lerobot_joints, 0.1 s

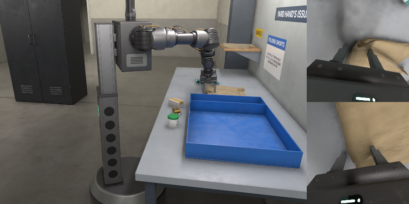R joints 91 1 -117 76 -58 -1 -78, 588 -29 847, 17 7 -98, 89 -44 12, 69. L joints 89 5 -121 54 -55 17 31, 663 114 847, 8 -11 -99, 90 -42 12, 59. Torso joints 751. Base. Camera -230 -1519 1359, 25 91 -34, 96 -27 0
{"right_j1.pos": 90.7, "right_j2.pos": 1.3, "right_j3.pos": -117.0, "right_j4.pos": 75.7, "right_j5.pos": -57.7, "right_j6.pos": -1.2, "right_j7.pos": -77.9, "right_grip.pos": 63, "left_j1.pos": 89.4, "left_j2.pos": 4.7, "left_j3.pos": -120.9, "left_j4.pos": 54.0, "left_j5.pos": -55.5, "left_j6.pos": 17.2, "left_j7.pos": 31.0, "left_grip.pos": 53, "t1.pos": 750.6, "forward.pos": 0.0, "left.pos": 0.0, "turn_left.pos": 0.0}

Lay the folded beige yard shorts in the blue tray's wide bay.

{"right_j1.pos": 90.0, "right_j2.pos": 1.1, "right_j3.pos": -117.4, "right_j4.pos": 75.0, "right_j5.pos": -57.1, "right_j6.pos": -1.6, "right_j7.pos": -78.3, "right_grip.pos": 63, "left_j1.pos": 88.6, "left_j2.pos": 4.5, "left_j3.pos": -121.1, "left_j4.pos": 53.3, "left_j5.pos": -54.9, "left_j6.pos": 16.9, "left_j7.pos": 30.7, "left_grip.pos": 53, "t1.pos": 750.6, "forward.pos": 0.1, "left.pos": 0.0, "turn_left.pos": 0.0}
